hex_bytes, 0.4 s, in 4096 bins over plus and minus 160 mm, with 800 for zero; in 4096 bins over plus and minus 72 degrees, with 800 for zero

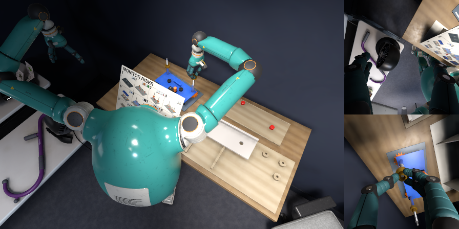R 105 839 802, -4 100 -3, -84 -5 -55, 8, tips 0 -13 145, 12 11 146, -12 12 146. L -535 659 749, 1 100 -1, 99 -1 -14, 126, tips 0 75 145, 12 -74 147, -12 -74 147. Base. Camera 1876, -2 84 54, 100 3 0

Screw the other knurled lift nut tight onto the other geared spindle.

8268158137FF7C2D19FFF800800800800800800800800800800800800800800800000800800800800800800800800800800800800
